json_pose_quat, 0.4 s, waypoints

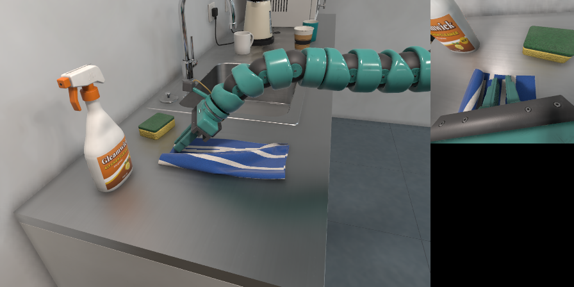R 949 51 930, 67 27 -70, 37 -93 0, 15. Camera 629 625 1350, 30 -78 -55, -94 -33 -5
{"arm": {"position": [0.949, 0.051, 0.930], "rotation": [0.076, -0.904, -0.174, -0.383], "gripper": 0.015}}

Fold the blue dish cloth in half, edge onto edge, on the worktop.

{"arm": {"position": [0.948, 0.050, 0.930], "rotation": [0.074, -0.904, -0.175, -0.383], "gripper": 0.009}}
